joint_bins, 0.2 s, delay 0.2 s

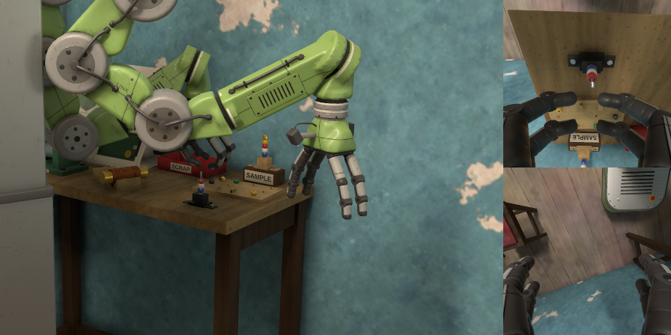R joints 33 -41 85 75 106 164 -17, 347 -370 981, 0 0 -100, 0 100 0, 126, tips 18 -74 147, 18 74 147, -18 74 147, -18 -74 147. L joints -11 -7 16 114 118 139 64, 461 165 915, 27 10 -96, -35 94 0, 22, tips 18 19 131, 18 -19 131, -18 -19 130, -18 19 130. Torso joints 758. Base. Camera -628 -1428 1395, 59 77 -24, 80 -60 3

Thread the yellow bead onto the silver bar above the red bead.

128 128 128 128 128 128 128 255 128 128 128 128 128 128 128 128 128 128 128 128 128 156 114 102 146 105 147 44 128 128 128 128 128 128 128 128 128 128 128 128 128 128 128 128
